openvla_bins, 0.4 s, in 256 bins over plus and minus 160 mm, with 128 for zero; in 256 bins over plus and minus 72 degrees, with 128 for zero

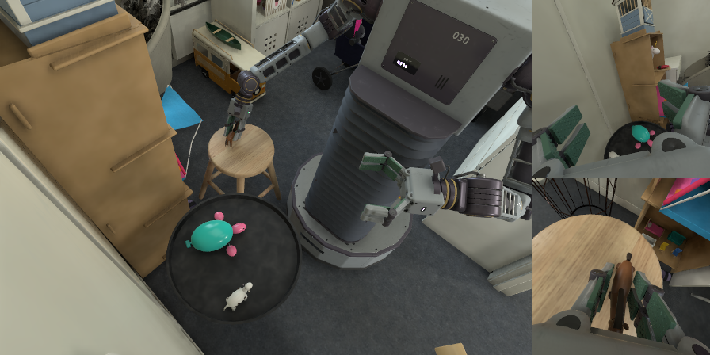R -143 -189 1346, -31 82 47, -86 -45 22, 35. L 201 17 654, -99 -10 11, 14 -84 53, 112. Camera 1527, 8 -55 -83

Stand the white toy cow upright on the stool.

129 126 126 128 128 128 133 128 128 128 128 128 128 255
